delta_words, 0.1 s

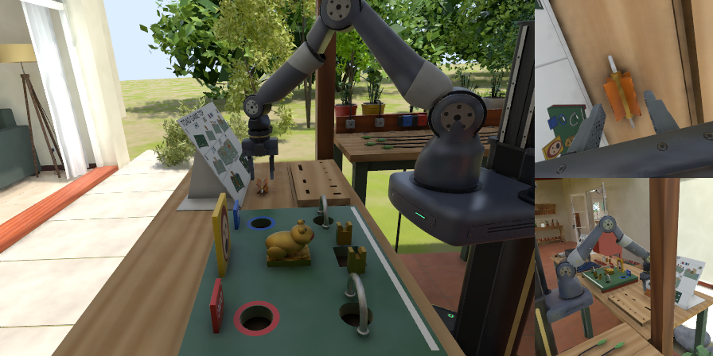R -33 339 957, 1 100 -1, 100 -1 -3, 52. Base. Camera 393, -2 34 94, 100 5 0

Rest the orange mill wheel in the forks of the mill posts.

R down 18 tipaway 0 close 4
